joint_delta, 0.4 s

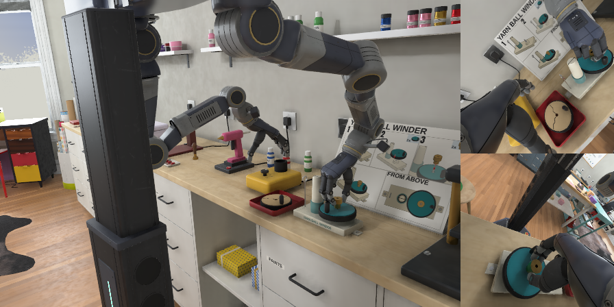R joints 12 70 -127 31 -43 84 34, 473 -159 86, 0 0 -100, -91 42 0, 23, tips 15 27 125, 24 65 125, 7 65 126, -10 40 66, -21 39 60. L joints -11 3 -7 109 1 -76 -2, 435 76 184, -2 1 -100, -94 35 2, 96, tips 15 21 118, 21 -115 119, 4 -115 120, -13 -116 117, -28 -112 96. Torso joints 805. Base. Camera -427 -718 522, 64 73 -26, 74 -67 -6

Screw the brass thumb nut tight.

R696520511721557228836482t502520494i499493498m499493496r500500497l500500497 L500499500501500500499500t499500500r500500500l500500501 B500500500
